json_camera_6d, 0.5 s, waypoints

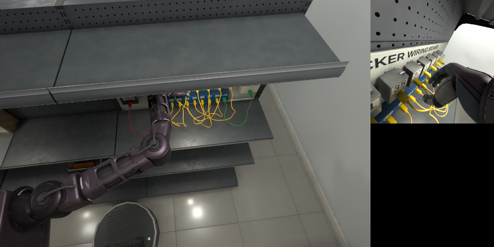R -23 -157 901, 4 15 99, 94 -34 1, 25, tips 12 20 104, 18 58 105, 4 58 105, -11 59 102, -23 60 92. Base. Camera 2001, -1 -50 -87
{"arm": {"position": [-0.023, -0.157, 0.901], "rotation": [-0.340, -0.927, 0.159, 0.939, -0.342, 0.015], "gripper": 0.025, "thumb": [0.012, 0.020, 0.104], "index": [0.018, 0.058, 0.105], "middle": [0.004, 0.058, 0.105], "ring": [-0.011, 0.059, 0.102], "little": [-0.023, 0.060, 0.092]}, "base": [0.000, 0.000, 0.000]}

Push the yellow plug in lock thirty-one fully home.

{"arm": {"position": [-0.060, -0.138, 0.888], "rotation": [-0.591, -0.806, -0.026, 0.802, -0.591, 0.088], "gripper": 0.026, "thumb": [0.012, 0.020, 0.104], "index": [0.018, 0.058, 0.105], "middle": [0.004, 0.059, 0.105], "ring": [-0.011, 0.059, 0.102], "little": [-0.023, 0.060, 0.092]}, "base": [0.000, 0.000, 0.000]}
